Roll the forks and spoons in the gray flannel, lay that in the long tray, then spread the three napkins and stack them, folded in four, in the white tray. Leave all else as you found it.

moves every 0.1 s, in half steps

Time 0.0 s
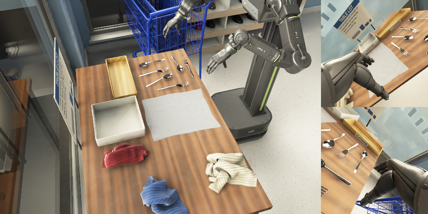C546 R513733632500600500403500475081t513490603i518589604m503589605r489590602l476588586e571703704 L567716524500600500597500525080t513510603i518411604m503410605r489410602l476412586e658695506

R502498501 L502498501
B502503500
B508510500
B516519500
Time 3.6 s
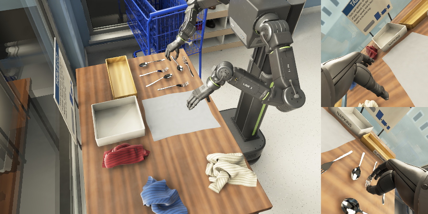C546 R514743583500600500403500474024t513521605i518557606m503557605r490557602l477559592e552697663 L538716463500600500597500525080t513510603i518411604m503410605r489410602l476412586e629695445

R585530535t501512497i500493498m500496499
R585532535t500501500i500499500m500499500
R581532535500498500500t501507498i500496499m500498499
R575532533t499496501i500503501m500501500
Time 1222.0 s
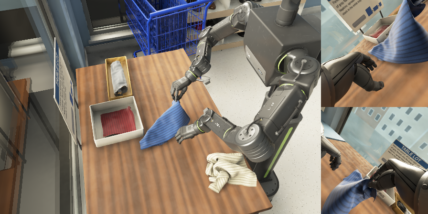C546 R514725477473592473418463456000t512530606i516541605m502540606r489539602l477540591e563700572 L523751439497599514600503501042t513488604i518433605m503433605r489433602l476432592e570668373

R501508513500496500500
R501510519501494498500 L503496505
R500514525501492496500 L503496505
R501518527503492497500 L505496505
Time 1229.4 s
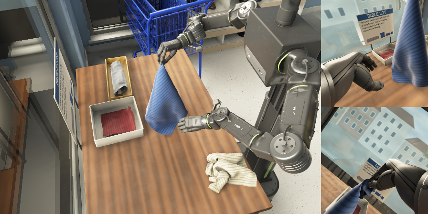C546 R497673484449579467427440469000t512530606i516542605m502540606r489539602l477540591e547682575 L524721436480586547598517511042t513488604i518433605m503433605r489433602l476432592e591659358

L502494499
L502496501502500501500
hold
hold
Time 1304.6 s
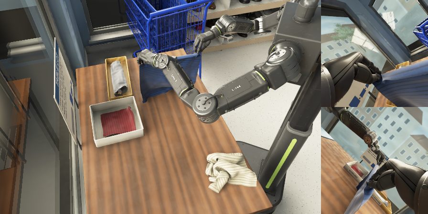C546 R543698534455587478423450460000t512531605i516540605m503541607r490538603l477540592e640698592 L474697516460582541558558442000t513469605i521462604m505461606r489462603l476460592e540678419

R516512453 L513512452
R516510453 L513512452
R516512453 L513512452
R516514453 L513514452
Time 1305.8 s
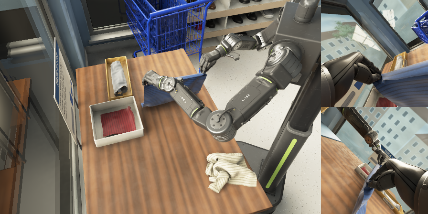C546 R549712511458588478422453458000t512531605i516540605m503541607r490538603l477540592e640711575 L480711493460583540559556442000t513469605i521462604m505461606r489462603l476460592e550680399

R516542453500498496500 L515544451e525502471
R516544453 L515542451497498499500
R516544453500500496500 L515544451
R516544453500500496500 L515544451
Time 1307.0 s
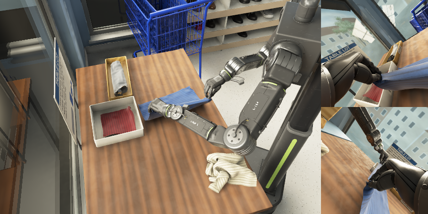C546 R555734487465591476420458457000t512531605i516540605m503541607r490538603l477540592e645720556 L487733469461584537562554443000t513469605i521462604m505461606r489462603l476460592e565685388

R517544455500500496500 L513542452
R517544455500498496500 L514542454498498501500
R516542453500498496500 L514542454498498501500
R516542453500498496500 L514542454497498499500
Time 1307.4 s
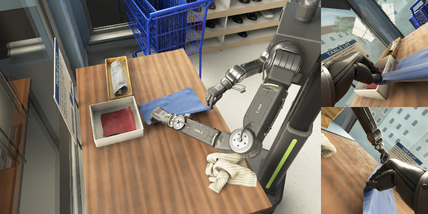C546 R557741479467591476420460456000t512531605i516540605m503541607r490538603l477540592e646722549 L489741461461585536563553443000t513469605i521462604m505461606r489462603l476460592e570687386

R518542452500498496500 L513542452497498499500
R518544452500498496500 L513542452
R516544453 L515544451499496498500
R517544455500500496500 L514542454
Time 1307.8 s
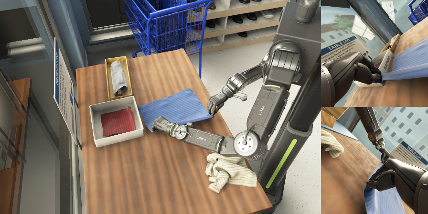C546 R559747472469592476419461455000t512531605i516540605m503541607r490538603l477540592e648723542 L490747454462585535564552443000t513469605i521462604m505461606r489462603l476460592e575690385

R516542453500500496500 L514542454
R518542452500498496500 L514542454498498501500
R516542453500498496500 L513542452
R516544453500498496500 L514542454497498499500
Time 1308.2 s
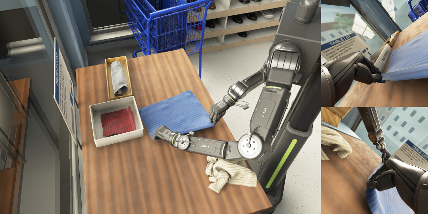C546 R561756463472593476419464454000t512531605i516540605m503541607r490538603l477540592e648723535 L493756445462586534565551444000t513469605i521462604m505461606r489462603l476460592e579692385

R517542455500498496500 L512542454497498499500
R517540455 L513540456
R516534459499500496500 L512534459
R515530462499500496500e491498476 L512528463498498501500
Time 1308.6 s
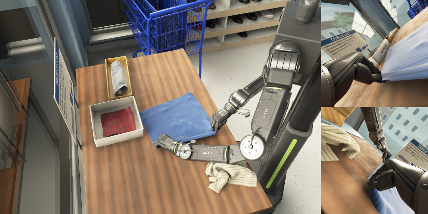C546 R563762457473593476419465454000t512531605i516540605m503541607r490538603l477540592e649723529 L495762439462586533565550444000t513469605i521462604m505461606r489462603l476460592e581694386

R513524467e484498487 L510522466
R513520472e484498491 L508518471
R512516476e489498489 L507514474
R511512479e491498488 L506510476
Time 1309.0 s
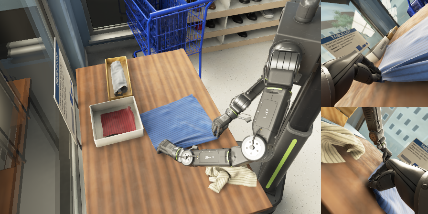C546 R564765451474593475418465454000t512531605i516540605m502541607r490538603l477540592e647722527 L496766433462587533566550444000t513469605i521462604m505461606r489462603l476460592e583695386

R510510481e490498491 L505508481
R508510486e490500495 L503506486
R505508492e491500499 L503504490
hold
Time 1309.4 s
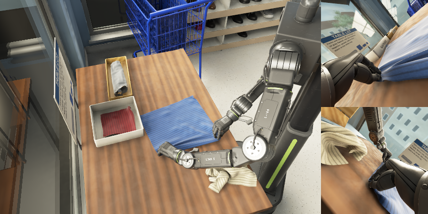C546 R565766449474593475418465454000t512531605i516540605m502542607r490538602l477540592e645722526 L497767431462587533566550444000t513468605i521462604m505460606r489462603l476460592e583696386

hold
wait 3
R504504499
R505504496501498497500e490500506
R506504493e482500509
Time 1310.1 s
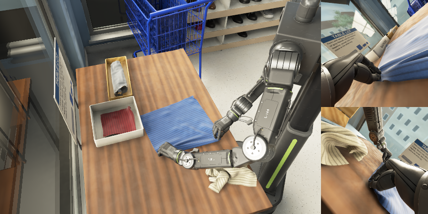C546 R565766448474593475418465454000t512531605i516540605m502542607r490538602l477540592e645722526 L497767430462587533566550444000t513468605i521462604m505460606r489462603l476460592e583695386

R507504491500496496500e475498514 L502502499
R508504488500494496500e474498510 L504502500
R509504486500494494500e471496509
R511504483500492494500e471496507 L506502500
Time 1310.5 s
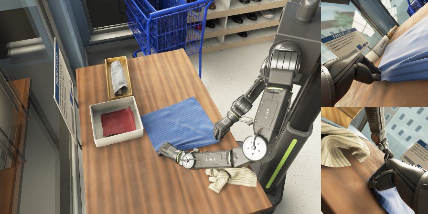C546 R566766447476594475419467451000t512531605i516540605m502542607r490538603l477540592e640722528 L497767430462587532566550444000t513468605i521462604m505460606r489462603l476460592e584695386

R511504483500494494500e471496507
R511504483500492494500e470496505 L506500500
R511504483500492494500e470494505 L504500500
R510504481500492494500e467494504 L506500500
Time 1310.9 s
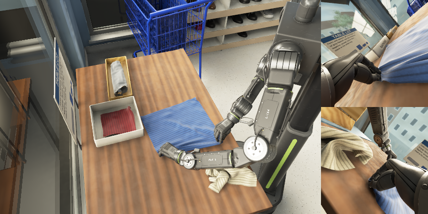C546 R567766444480595475420469449000t512531605i516540605m502541607r490538602l477540592e636721529 L498767430462587532566550443000t513468605i521462604m505460606r489462603l476460592e584695385

R511504483500494494500e468494502
R509502484500494494500 L506500500
R509502484500494494500 L506500500
R509502484500494494500
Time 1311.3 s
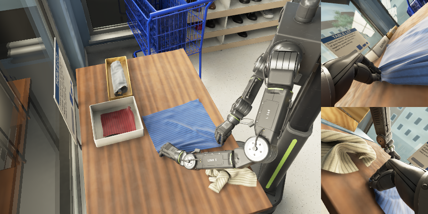C546 R568767441484595474421472445000t512531605i516541605m503541607r490538602l477540592e631720529 L499767430462587532566550444000t513468605i521462604m505460606r489462603l476460592e585695385

R509502486500494496500 L505500502
R508500488500494496500 L505500502
hold
R505500496 L503500501
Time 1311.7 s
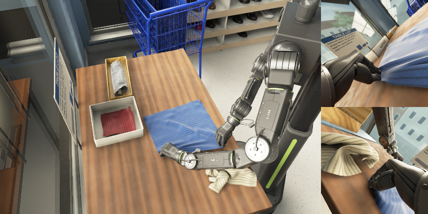C546 R569767438487596474422474443000t512531605i516541605m503540607r490538602l477540592e629720528 L499767430462587532566550444000t513468605i521462604m505460606r489462603l476460592e585695385

hold
hold
R504500500
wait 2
Lt501483493i496506497m499506496r500498500l499498501
Lt500497498i497494501m498493499r499488501l497489502
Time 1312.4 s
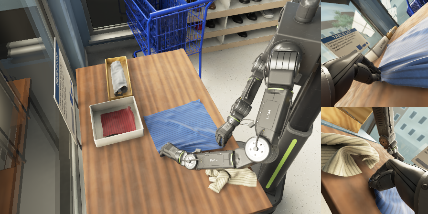C546 R569767438487596474422474443000t512531605i516541605m503540607r490538602l477540592e629720528 L499767430462587533566550444000t513468605i520461604m505460606r489461603l476460592e585695385

Lt500514500i499480502m499478500r499474502l499476501
Lt500520500i500476501m499479500r500476499l501475499
Lt500522501i499480500m499485499r501484499l503483498
Lt499522500i499488499m499490499r501493498
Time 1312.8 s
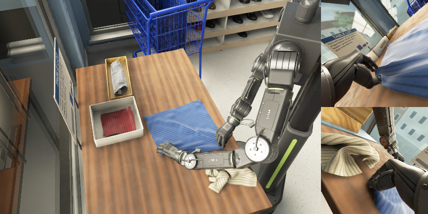C546 R569767438488596473422474443000t512531605i516541605m503540606r490538602l477540592e629720528 L499766430462586533566550444026t513477603i518437606m503438606r489435603l476434592e585695385

Lt499522500i499495499r501497499l501497499
Lt499522500m500497500
Lt499522501l500499500
Lt499522501
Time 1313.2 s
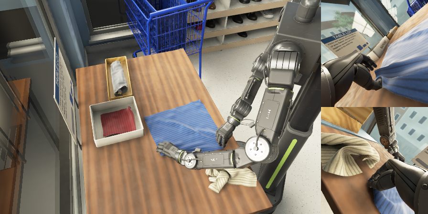C546 R569767438488596474422474443000t512531605i516541605m503540606r490538602l477540592e629720528 L499766430462586533566550444036t513483603i518433605m503434605r490433602l477431591e585695384

Lt499522500
Lt499523500
Lt499523500
Lt499523500
hold
Lt499523499
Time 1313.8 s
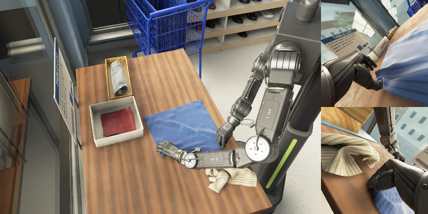C546 R570767438488596474422474443000t512531605i516541605m503540606r490538602l477540592e629719528 L499765430462587533566550444038t513485604i518433605m503434605r490433602l477431592e585695384

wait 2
L504510499t499522498
L503508497t499521498
L504504494t500518499
L503498492t500516499
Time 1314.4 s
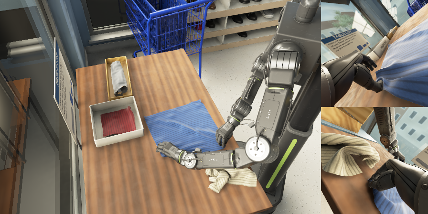C546 R569767438488596474422474443000t512531605i516541605m503540606r490538602l477540592e629720528 L499765429462587532566550444041t514487603i518433605m503434605r490433602l477431592e585694384

L505492492t500513499
L505486490t500510499
L503482490499502498500t499507499
L503478490497506497500
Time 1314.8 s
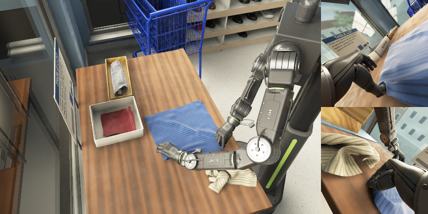C546 R569767438488596474422474442000t512531605i516541605m503540606r490538602l477540592e629720528 L499763427463587532566549443051t514497601i518433605m503434605r490433602l477431592e586693382

L501476491491512493500t499495502
L501474491487516490500t499491503
L497472493482522488500t499491502
L497472493481524484500t500495501
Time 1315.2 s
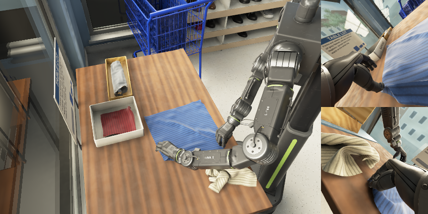C546 R569767438488596474422474443000t512531605i516541605m503540606r490538602l477540592e629720528 L499760426471591529562541433043t513489604i518433605m503434605r490433602l477431592e580684378

L498472490478526483500
L500472489478526481500
L500470489476528482500
L500472489476528483500t500499500
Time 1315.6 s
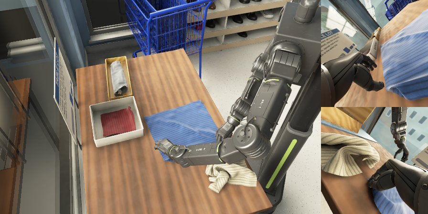C546 R569767438488596474422474443000t512531605i516541605m503540606r490538602l477540592e629720528 L499756424484597520554525420042t513489604i518433605m503434605r490433602l477431592e570672377

L498474490479526485500
L499478492482522486500
L500482494485516489500
L500488496490510491500
